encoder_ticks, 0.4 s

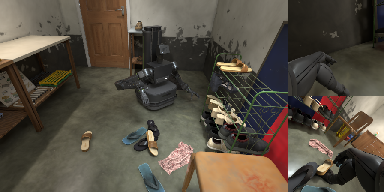R joints -45 62 57 138 59 -68 32, 385 -407 315, 18 -2 -98, 98 -12 18, 31, tips 12 17 104, 18 61 105, 4 61 105, -10 62 102, -23 63 92. L joints -42 35 6 129 -23 -51 104, 355 369 94, 53 -10 -84, -53 -82 -23, 78, tips 13 7 104, 17 -83 106, 3 -86 105, -11 -86 102, -23 -82 89. Torso joints 12. Base. Camera 1380 -1096 1166, -71 47 -53, 55 84 1
1531,2756,2702,3615,2717,1269,2411,31,12,17,104,18,61,105,4,61,105,-10,62,102,-23,63,92,1569,2449,2111,3520,1785,1470,3236,78,13,7,104,17,-83,106,3,-86,105,-11,-86,102,-23,-82,89,12,0,0,2048

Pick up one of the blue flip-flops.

1575,2758,2455,3500,2314,1448,2560,31,12,17,104,18,61,105,3,60,105,-10,62,102,-23,63,92,1568,2449,2111,3520,1785,1470,3236,79,13,6,104,18,-87,105,3,-86,105,-11,-86,102,-24,-85,87,12,0,0,2048
